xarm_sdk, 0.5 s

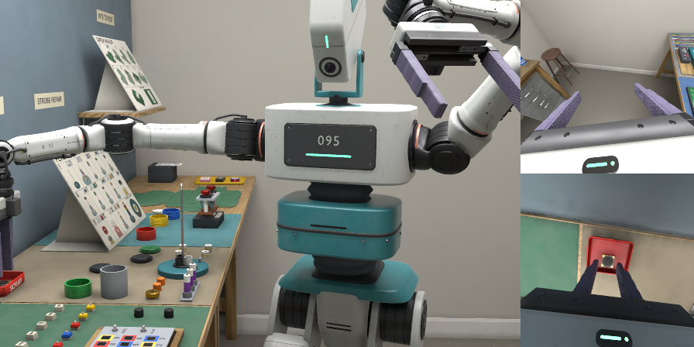R 406 -673 50, 0 0 -100, -95 -32 0, 43. L 556 323 435, 62 50 -60, 63 -77 0, 128. Base. Camera 1459 357 476, -92 -36 -15, -37 93 0
right.set_servo_cartesian([406.0, -673.3, 49.7, -179.9, -0.2, -71.5])
right.set_gripper_position(286)
left.set_servo_cartesian([556.2, 323.0, 435.1, 179.9, -53.0, 39.3])
left.set_gripper_position(850)
base.move(0.0, 0.0, 0.0)

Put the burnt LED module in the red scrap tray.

right.set_servo_cartesian([414.3, -621.9, 127.5, -180.0, -0.2, -71.4])
left.set_servo_cartesian([556.1, 323.1, 435.0, 179.9, -53.0, 39.3])
base.move(-0.2, 0.0, 0.0)
